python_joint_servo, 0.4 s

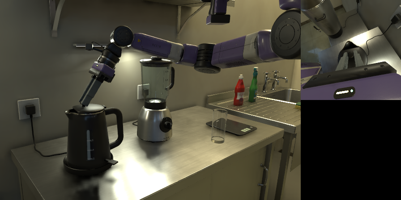R joints -24 75 -75 91 -97 72 -14, 474 624 1144, -31 45 -84, 83 56 0, 23. Torso joints 558. Camera -354 322 1362, 97 8 -24, 9 -100 2
arm.servo_j([-0.415, 1.314, -1.314, 1.582, -1.696, 1.262, -0.239])
arm.gripper.move(0.023)
torso.move(0.558)

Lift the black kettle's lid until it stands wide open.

arm.servo_j([-0.395, 1.336, -1.298, 1.606, -1.671, 1.284, -0.229])
arm.gripper.move(0.018)
